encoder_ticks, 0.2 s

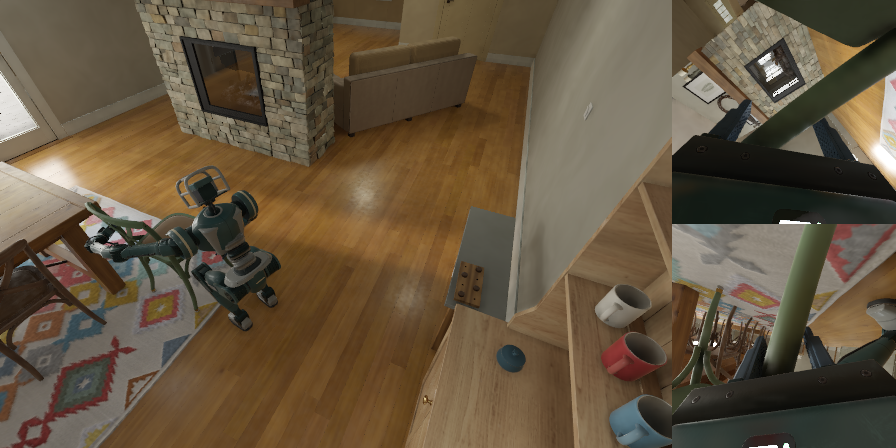R joints 33 21 -87 39 -30 52 20, 368 -72 214, -7 86 -51, -87 -30 -38, 50. L joints 85 50 -109 41 17 71 119, 645 349 686, 50 -87 -7, 59 40 -70, 87. Torso joints 30. Base. Camera -1331 554 2033, 47 -56 -69, -77 -64 0
2428,2288,1060,2489,1711,2641,2280,50,3019,2618,812,2512,2236,2854,3400,87,30,0,0,2048

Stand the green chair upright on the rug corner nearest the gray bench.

2423,2304,1058,2509,1716,2634,2311,86,3016,2627,821,2511,2227,2864,3355,87,31,0,0,2048
